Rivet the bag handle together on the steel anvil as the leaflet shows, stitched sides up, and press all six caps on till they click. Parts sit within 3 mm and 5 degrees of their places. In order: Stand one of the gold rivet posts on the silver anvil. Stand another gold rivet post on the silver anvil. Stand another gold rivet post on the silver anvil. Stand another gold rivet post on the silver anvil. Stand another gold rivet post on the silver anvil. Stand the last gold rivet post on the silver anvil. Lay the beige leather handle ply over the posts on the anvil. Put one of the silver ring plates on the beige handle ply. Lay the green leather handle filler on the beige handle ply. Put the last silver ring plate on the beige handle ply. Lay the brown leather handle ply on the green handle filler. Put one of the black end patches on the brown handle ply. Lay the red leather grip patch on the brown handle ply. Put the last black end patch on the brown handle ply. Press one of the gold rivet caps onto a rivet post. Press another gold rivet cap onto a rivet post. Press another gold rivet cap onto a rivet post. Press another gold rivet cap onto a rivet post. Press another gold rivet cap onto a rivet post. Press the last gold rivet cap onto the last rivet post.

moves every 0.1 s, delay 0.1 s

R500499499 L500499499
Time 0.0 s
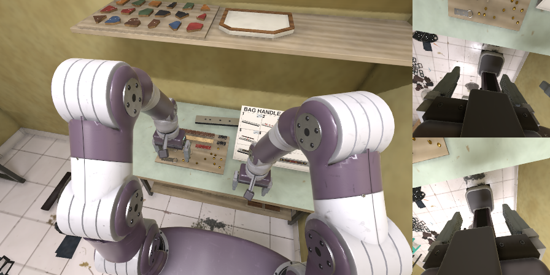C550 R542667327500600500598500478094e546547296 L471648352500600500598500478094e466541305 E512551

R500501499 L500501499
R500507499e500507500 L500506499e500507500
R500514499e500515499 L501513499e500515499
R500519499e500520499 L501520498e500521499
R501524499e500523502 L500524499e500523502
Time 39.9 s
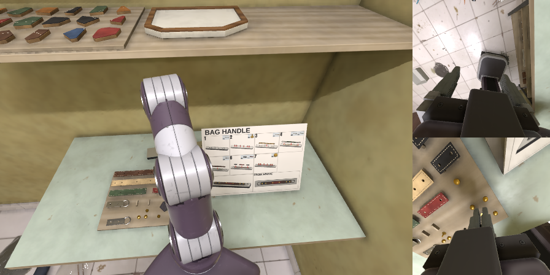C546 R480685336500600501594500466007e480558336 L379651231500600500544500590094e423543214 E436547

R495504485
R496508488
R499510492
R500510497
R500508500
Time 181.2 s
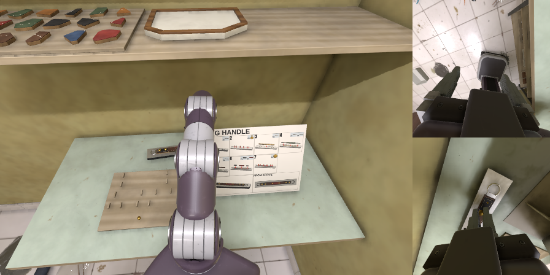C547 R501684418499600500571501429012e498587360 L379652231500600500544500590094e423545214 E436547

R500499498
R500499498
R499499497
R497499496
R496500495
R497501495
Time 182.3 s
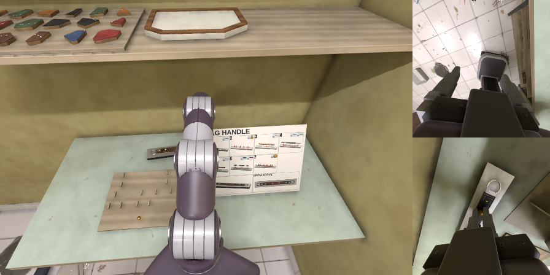C547 R499687416500600500571500429012e497588360 L379652231500600500544500590094e423545214 E436547

R501502499
R501502499
R501503499
R501504499
hold
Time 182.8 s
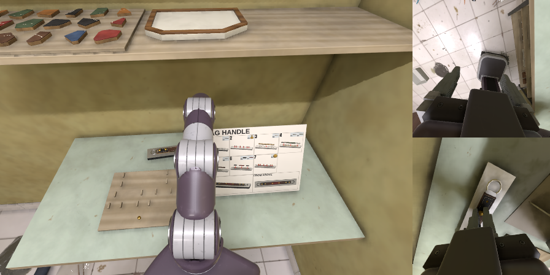C546 R499688417499600500571501429012e497589361 L379652231500600500544500590094e423545214 E436547

hold
R500502499
R500501499500500499514
R500501499500500499506
hold
hold
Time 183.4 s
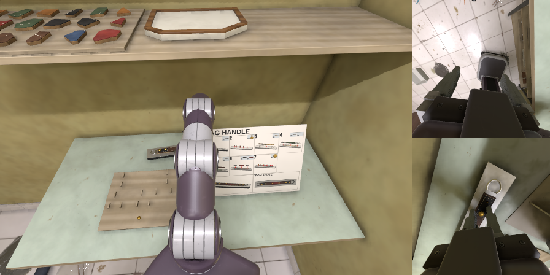C547 R499688417501600500571500429017e496589361 L379652231500600500544500590094e423545214 E436547

R500498499
R499492499
R496485499
R483479500
R468476500
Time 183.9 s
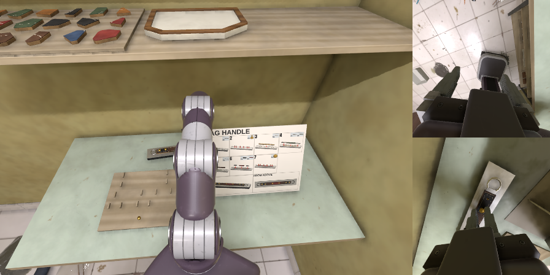C547 R497684417500600501570500429018e496587360 L379652231500600500544501590094e423545214 E436547

R456484496
R451493491500499501504
R450498484
R453499477
R457499469
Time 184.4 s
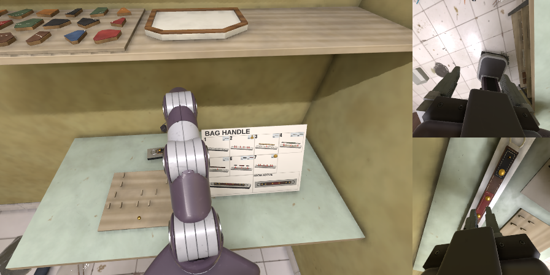C547 R473679413500600501571501430022e484582357 L379652231500600499544501590094e423545214 E436547

R461498463
R467498459
R472499455499501500500
R475499452
R479499451
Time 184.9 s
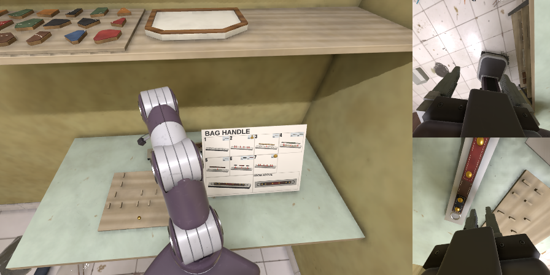C547 R454679393500600501571500429022e472573348 L379652231500600499544501590094e424545214 E436547

R482499449
R485499448
R487499447
R489499446
R491499447
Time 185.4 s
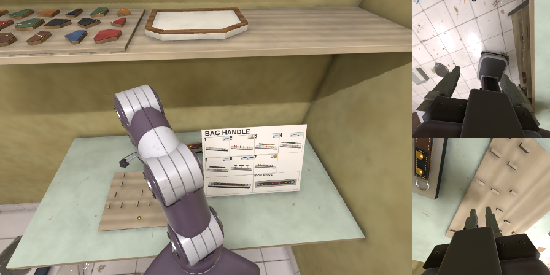C547 R444679363500600501571501429022e465563331 L379652231500600500544501590094e424545214 E436547

R493500446
R494505448
R495510450
R497513456
R498513464
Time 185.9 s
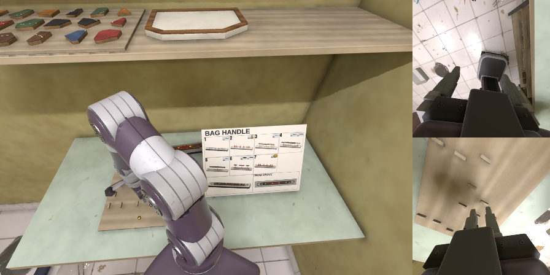C546 R441682339500600501571501429022e460560321 L379652231500600500544500590094e424545214 E436547

R500511474
R500507482
R501503491
R501501497500500500500
hold
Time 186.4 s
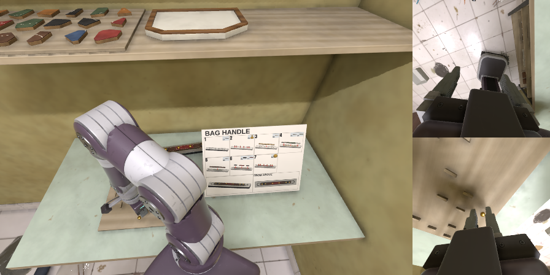C546 R440686329500600500571501429022e456562316 L379652231500600500544500590094e424545214 E436547

hold
R496500495
R491501490
R491505489
R494509492
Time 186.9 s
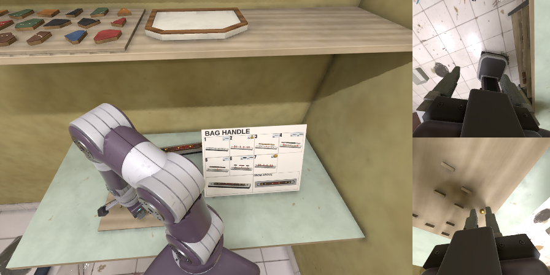C546 R437688326500600501571501429022e453563315 L379652231500600500544500590094e424545214 E436547

R497511496
R500510499
R501507500
R501504499
R500502499
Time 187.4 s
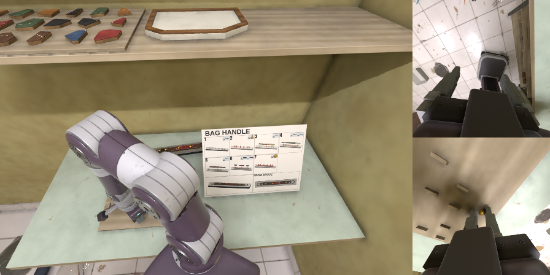C546 R436692325500600500571500429022e450567315 L379652231500600500544500590094e424545214 E436547

hold
hold
R501499500500500500478
hold
hold
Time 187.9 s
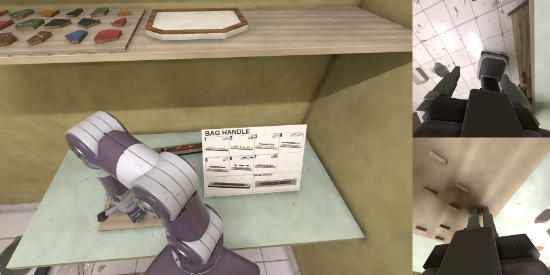C546 R436693326500600500571501429012e450568316 L379652231500600500544500590094e424545214 E436547

hold
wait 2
R501490500
R501480502
R501471513
R502468527
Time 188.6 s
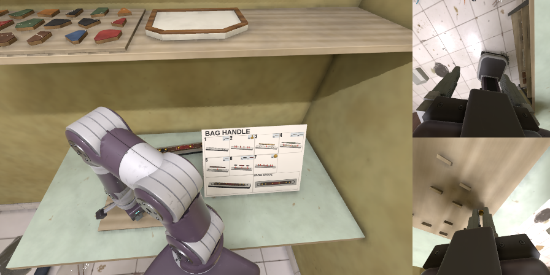C546 R436687326499600501571501429012e452564314 L379652231500600500544500590094e424545214 E436547

R503476542
R504488552
R505496556
R507499556
R509499556501500500500
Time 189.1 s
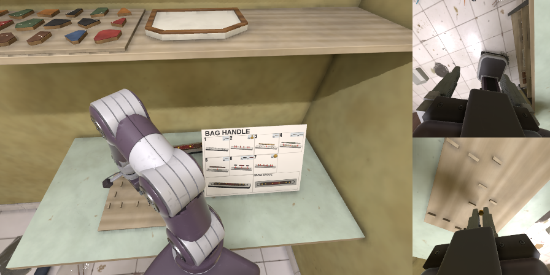C547 R438679351500600500571500429012e460560323 L379652231500600500544500590094e424545214 E436547

R511499555
R514500555
R516500555
R519500553
R521499552
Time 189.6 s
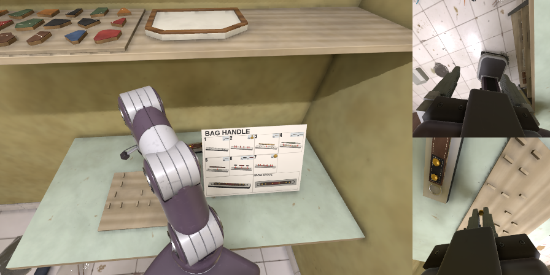C547 R445679379500600500571500429012e465568339 L379652231500600500544500590094e424545214 E436547

R525499550
R530500548
R534500545
R538500542
R543499536
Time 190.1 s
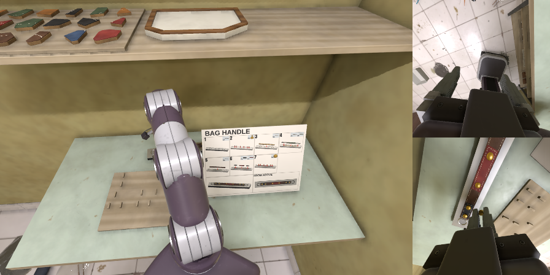C547 R460679404500600500571500429012e474577351 L379652231500600500544500590094e424545214 E436547

R547499531
R550499525
R553500520
R555501513501500500500
R555501507
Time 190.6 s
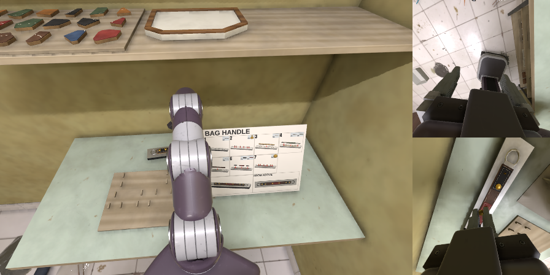C547 R485679418500600500571500429012e488585359 L379652231500600500544500590094e423545214 E436547

R549506502
R541510500
R529510499
R519506498
R509502498
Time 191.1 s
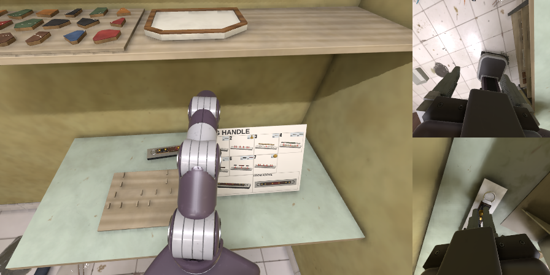C547 R506683419500600500571500429012e500589361 L379652231500600500544500590094e423545214 E436547

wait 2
R500499499
hold
R499500497
R497500495
R496500494
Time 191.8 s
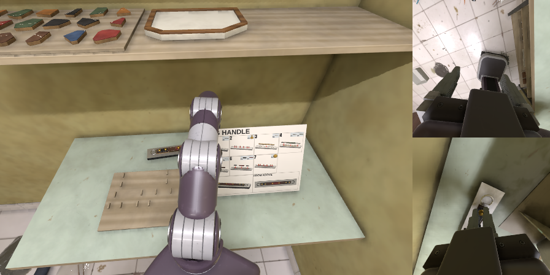C547 R508684419500600500571500429012e501589361 L379652231500600500544500590094e423545214 E436547

R497500495
R499502497
R500504499
R501505499
R501504499
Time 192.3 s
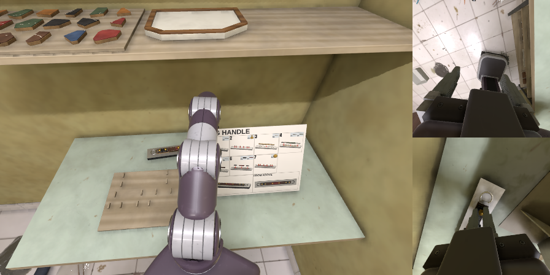C547 R506686418500600500571500429012e501589361 L379652231500600500544500590094e423545214 E436547

R500503499
R500502499
R500502499
R501503499
R501503498
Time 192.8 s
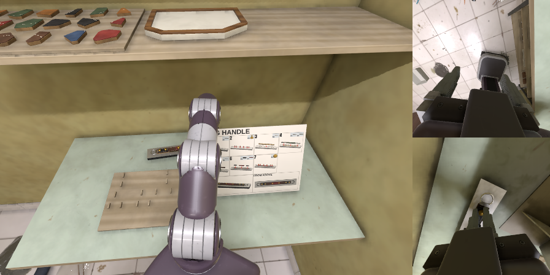C547 R506688418500600501571500429012e501590361 L379652231500600500544500590094e423545214 E436547

R501503499
R500503499
hold
hold
R500502498
R501501498500500500515
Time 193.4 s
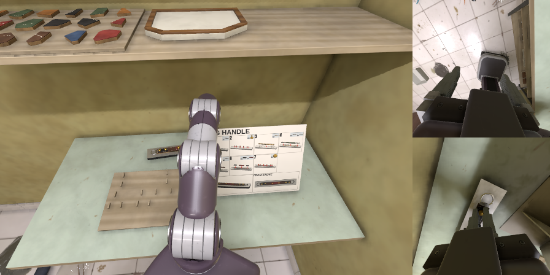C546 R506688418500600501571500429012e501590362 L379652231500600500544500590094e423545214 E436547

R501501498500500500506
R500500499
hold
R500498499
R499491499500499500500
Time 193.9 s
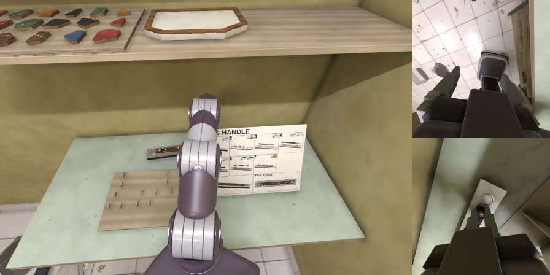C547 R506688418500600501571500429018e501590361 L379652231500600500544500590094e423545214 E436547

R495483499500498500500
R480478498500493500500
R464477496500488500500
R452480493500484500500
R448485489500482500540
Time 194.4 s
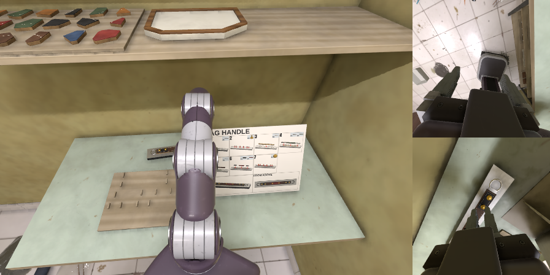C547 R493678417500600501581500442018e493582359 L379652231500600500544501590094e423545214 E436547

R449486482500481501540
R452484474499481501540
R459483466499482501522
R466483460499482500500
R475485459500483500500
